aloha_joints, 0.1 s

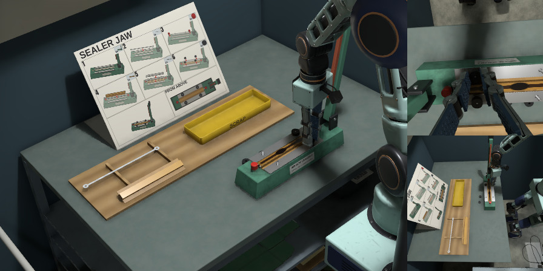R joints 18 18 2 123 -1 39 153, 404 -107 89, 0 0 -100, -21 98 0, 20. Torso joints 372. Base. Camera -523 875 1151, 65 -45 -61, -61 -79 -8
[0.308, 0.308, 0.037, 2.151, -0.020, 0.683, 2.672, 0.15, 0.372, 0.000, 0.000, 0.000]

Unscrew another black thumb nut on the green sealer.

[0.385, 0.310, 0.126, 2.147, -0.063, 0.687, 2.207, 0.08, 0.372, 0.000, 0.000, 0.000]
